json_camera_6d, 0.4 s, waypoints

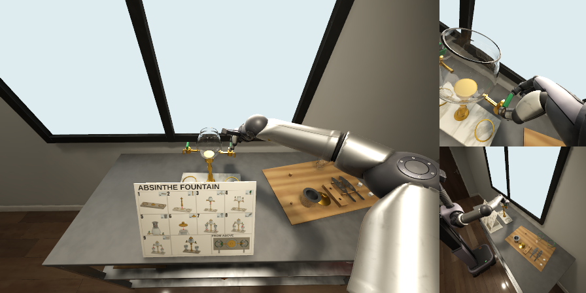R 49 -2 617, -31 71 64, 5 -66 75, 16, tips 14 20 105, 14 58 106, 5 38 53, -8 36 47. Base. Head 0 41. Camera 688, 0 -76 -65
{"arm": {"position": [0.049, -0.002, 0.617], "rotation": [-0.950, -0.265, -0.164, 0.053, -0.657, 0.752], "gripper": 0.016, "thumb": [0.014, 0.020, 0.105], "index": [0.014, 0.058, 0.106], "middle": [0.005, 0.038, 0.053], "ring": [-0.008, 0.036, 0.047]}, "base": [0.000, 0.000, 0.000], "head": [-0.004, 0.714]}

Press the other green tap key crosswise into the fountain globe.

{"arm": {"position": [0.049, 0.002, 0.621], "rotation": [-0.950, -0.265, -0.163, 0.053, -0.655, 0.754], "gripper": 0.001, "thumb": [0.016, 0.045, 0.096], "index": [0.017, 0.033, 0.096], "middle": [0.005, 0.038, 0.053], "ring": [-0.008, 0.035, 0.048]}, "base": [0.000, 0.000, 0.000], "head": [-0.004, 0.714]}
